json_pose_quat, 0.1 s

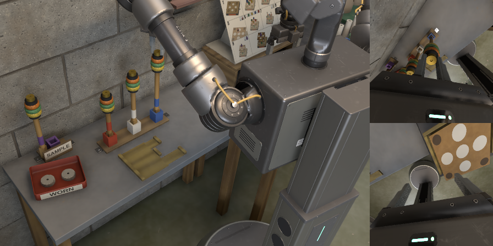R 358 -199 1045, 0 0 -100, 0 -100 0, 110. L 551 205 1056, 0 0 -100, -73 -68 0, 24. Base. Camera -554 767 1850, 62 -39 -68, -49 -87 6
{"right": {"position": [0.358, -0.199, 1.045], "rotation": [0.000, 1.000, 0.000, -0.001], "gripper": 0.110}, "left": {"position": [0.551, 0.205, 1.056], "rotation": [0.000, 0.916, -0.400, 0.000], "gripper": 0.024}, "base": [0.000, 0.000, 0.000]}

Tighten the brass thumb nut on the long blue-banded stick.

{"right": {"position": [0.358, -0.199, 1.046], "rotation": [0.000, 1.000, 0.000, 0.000]}, "left": {"position": [0.551, 0.205, 1.057], "rotation": [0.000, 0.779, -0.627, 0.000], "gripper": 0.000}}
